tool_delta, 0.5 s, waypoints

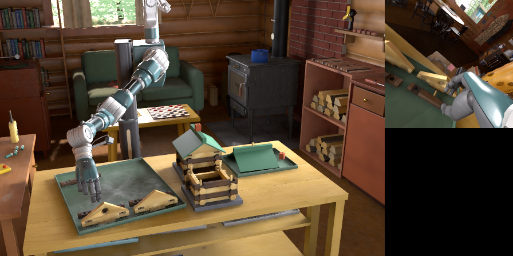R -362 730 1329, 1 100 0, 36 -1 -93, 27, tips 15 26 124, 24 68 125, 6 67 125, -10 40 66, -21 39 59. Base. Camera 810, -1 34 94, 100 2 0

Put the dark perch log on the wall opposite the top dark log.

R494496557500500499499t500501500i500500500m500500500r500500500l500500500 B500500500
